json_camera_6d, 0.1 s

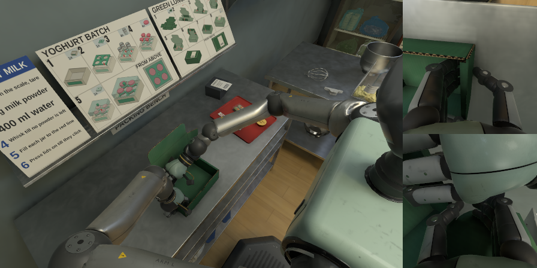R -168 224 844, -66 75 0, -39 -33 -86, 15, tips 0 -21 147, 23 11 146, 0 12 147, -23 11 147. L -97 301 875, 14 55 82, -63 69 -36, 8, tips 0 14 143, 23 -12 146, 0 -12 145, -23 -11 145. Base. Camera 886, -4 -65 -76
{"right": {"position": [-0.168, 0.224, 0.844], "rotation": [0.648, 0.567, -0.509, -0.386, -0.332, -0.861], "gripper": 0.015, "thumb": [0.000, -0.021, 0.147], "index": [0.023, 0.011, 0.146], "middle": [0.000, 0.012, 0.147], "ring": [-0.023, 0.011, 0.147]}, "left": {"position": [-0.097, 0.301, 0.875], "rotation": [0.764, 0.467, -0.446, -0.630, 0.689, -0.359], "gripper": 0.008, "thumb": [0.000, 0.014, 0.143], "index": [0.023, -0.012, 0.146], "middle": [0.000, -0.012, 0.145], "ring": [-0.023, -0.011, 0.145]}, "base": [0.000, 0.000, 0.000]}

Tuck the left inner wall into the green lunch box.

{"right": {"position": [-0.164, 0.214, 0.837], "rotation": [0.648, 0.563, -0.513, -0.390, -0.333, -0.858], "gripper": 0.040, "thumb": [0.000, -0.046, 0.149], "index": [0.023, 0.011, 0.147], "middle": [0.000, 0.011, 0.147], "ring": [-0.023, 0.011, 0.146]}, "left": {"position": [-0.098, 0.301, 0.876], "rotation": [0.764, 0.467, -0.445, -0.630, 0.689, -0.359], "gripper": 0.010, "thumb": [0.000, 0.015, 0.143], "index": [0.023, -0.013, 0.146], "middle": [0.000, -0.013, 0.145], "ring": [-0.023, -0.013, 0.145]}, "base": [0.000, 0.000, 0.000]}
